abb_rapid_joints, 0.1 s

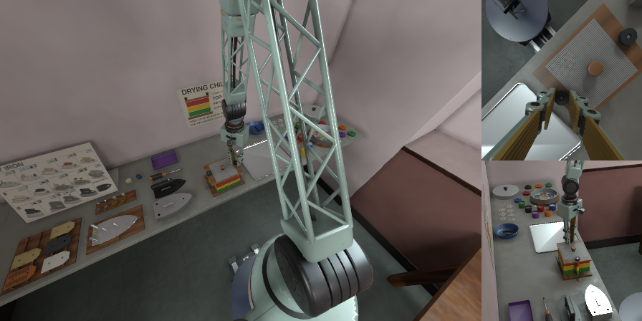R joints 8 38 130 -1 13 -136, 603 -86 139, 0 0 -100, 79 62 0, 27. Torso joints 252. Base. Head -28 49. Camera 49 173 838, 58 -31 -75, -47 -88 0
MoveAbsJ [8.4,37.7,129.6,-0.9,12.9,-135.6], vmax, fine, tool0;
g_MoveTo 27.3;
Set_torso [251.6];
Set_base [0.0,0.0,0.0];
Set_head [-27.8,48.7];

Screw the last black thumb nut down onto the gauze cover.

MoveAbsJ [8.5,37.7,129.5,-0.5,13.0,-116.3], vmax, fine, tool0;
g_MoveTo 20.5;
Set_head [-27.6,48.6];
